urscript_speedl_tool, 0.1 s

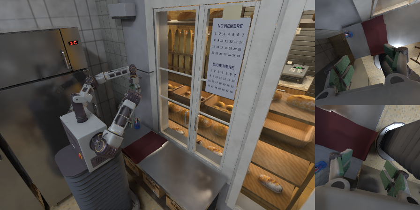R -345 960 1244, 0 100 0, -66 0 -75, 86. L -259 686 1520, 0 100 0, 70 0 -72, 90. Camera 1944, -2 50 87, 100 4 0

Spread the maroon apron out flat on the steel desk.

speedl(in_tool([0.004, 0.000, 0.113, 0.00, 0.00, 0.00]), a=5) # right
rq_move(59) # right
speedl(in_tool([-0.002, 0.004, 0.112, 0.00, 0.00, 0.00]), a=5) # left
rq_move(49) # left
